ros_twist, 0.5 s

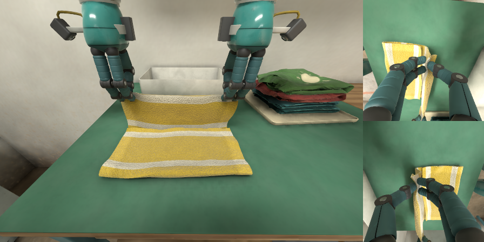R 440 -107 105, 0 0 -100, -100 -1 0, 0, tips 0 -22 143, 12 -5 144, -12 -5 144. L 447 124 106, 0 0 -100, 100 1 0, 0, tips 0 16 144, 12 -1 146, -12 -1 146. Base. Head 0 36. Camera 194 0 216, 81 0 -58, 0 -100 0

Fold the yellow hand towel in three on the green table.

right_twist: {linear: {x: -0.064, y: 0.000, z: -0.023}, angular: {x: 0.00, y: -0.04, z: 0.00}}
right_gripper: {position: 0.000}
right_thumb: {thumb_x: 0.000, thumb_y: 0.000, thumb_z: 0.000}
right_index: {index_x: 0.000, index_y: 0.000, index_z: 0.000}
right_middle: {middle_x: 0.000, middle_y: 0.000, middle_z: 0.000}
left_twist: {linear: {x: -0.065, y: -0.001, z: -0.022}, angular: {x: 0.00, y: -0.03, z: 0.00}}
left_gripper: {position: 0.000}
left_thumb: {thumb_x: 0.000, thumb_y: 0.000, thumb_z: 0.000}
left_index: {index_x: 0.000, index_y: 0.000, index_z: 0.000}
left_middle: {middle_x: 0.000, middle_y: 0.000, middle_z: 0.000}
cmd_vel: {linear: {x: 0.000, y: 0.000}, angular: {z: 0.000}}
head: {pan: 0.00, tilt: 0.00}
